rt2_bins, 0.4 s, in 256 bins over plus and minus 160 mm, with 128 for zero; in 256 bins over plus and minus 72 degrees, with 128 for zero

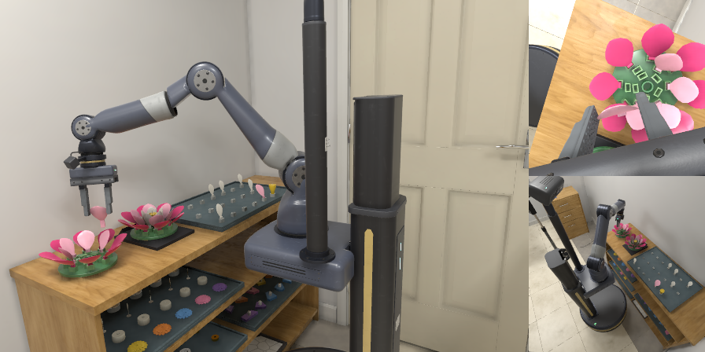R 492 368 170, -10 11 -99, 78 63 -1, 47. Base. Camera -411 939 468, 52 -82 -22, -85 -53 -4

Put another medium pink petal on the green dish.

0 134 165 113 129 129 155 149 128 128 128
